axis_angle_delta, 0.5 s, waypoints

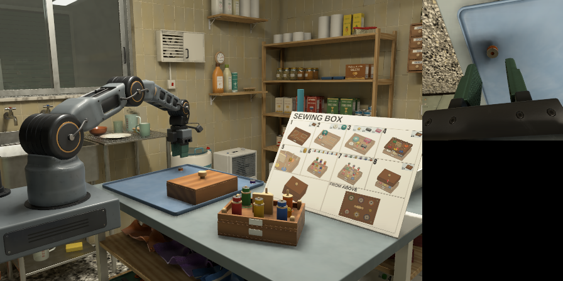R 633 254 76, 0 -1 -100, 12 -99 1, 37. Base. Camera -229 -947 381, 64 75 -17, 76 -65 -2

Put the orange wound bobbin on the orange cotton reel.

position: 0.0 0.0 -5.9; rotation: 0.70 -0.71 -0.04 0.4
base: 0.0 0.0 0.0
